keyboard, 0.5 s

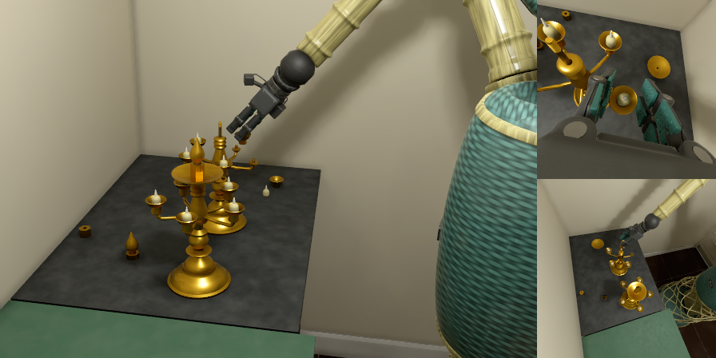R -55 525 1468, -60 77 22, 34 0 94, 42. Camera 772, 1 42 91, 100 -3 0

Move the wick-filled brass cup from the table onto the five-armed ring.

> a15 f10 w6 x9
